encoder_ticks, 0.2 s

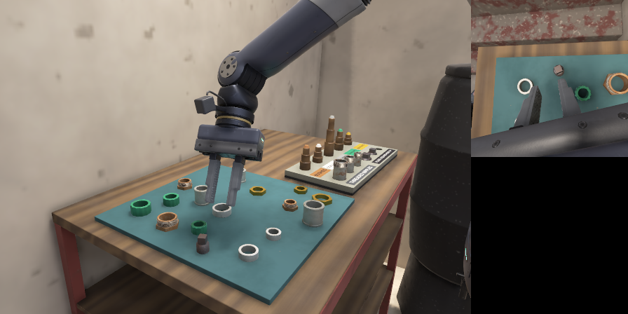R joints -12 51 76 35 60 66, 530 218 916, -15 48 -87, 96 28 0, 27. Torso joints 530. Base. Camera 204 628 1168, 55 -77 -32, -81 -59 0
1908,2629,2915,2448,2736,2800,27,530,0,0,2048

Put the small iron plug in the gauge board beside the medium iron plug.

1867,2683,2838,2438,2773,2787,27,530,0,0,2048
